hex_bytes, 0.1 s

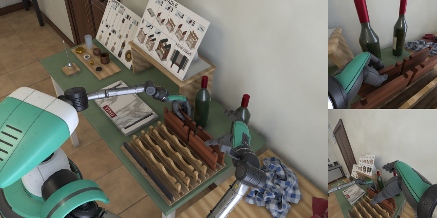R 165 773 683, -52 53 67, 54 -40 74, 96, tips 15 -12 123, 21 106 124, 4 106 125, -13 107 122, -28 104 102. L 99 1134 1072, 36 82 -44, -88 14 -45, 7, tips 16 -32 124, 21 -56 125, 4 -53 124, -13 -50 122, -28 -52 110. Base. Camera 2087, 0 71 70, 100 0 0

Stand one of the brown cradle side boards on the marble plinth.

800800800800800800000800800800800800800800800800800800800800800800800800800800800800FFF800800800800800800800800800800800800800800800800800800
